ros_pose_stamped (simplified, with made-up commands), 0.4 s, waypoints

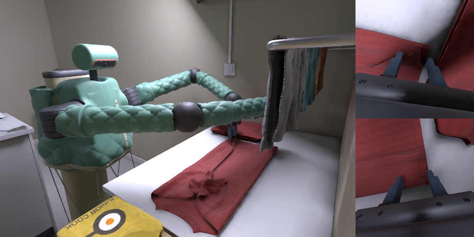R 915 278 843, 0 0 -100, 29 96 0, 52. L 718 337 843, 0 0 -100, 29 96 0, 51. Base. Camera 861 -779 1285, -38 88 -29, 92 39 -4
right_pose: {position: {x: 0.9155, y: 0.2783, z: 0.8426}, orientation: {x: -0.145, y: -0.989, z: 0.001, w: 0.001}}
right_gripper: {position: 0.0519}
left_pose: {position: {x: 0.7185, y: 0.3370, z: 0.8427}, orientation: {x: -0.145, y: -0.989, z: 0.001, w: 0.001}}
left_gripper: {position: 0.0512}
base: {forward: 0.0000, left: 0.0000, turn_left: 0.000}

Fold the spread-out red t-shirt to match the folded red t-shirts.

right_pose: {position: {x: 0.9210, y: 0.2754, z: 0.8243}, orientation: {x: -0.145, y: -0.989, z: 0.000, w: 0.000}}
left_pose: {position: {x: 0.7104, y: 0.3373, z: 0.8244}, orientation: {x: -0.145, y: -0.989, z: 0.001, w: 0.001}}
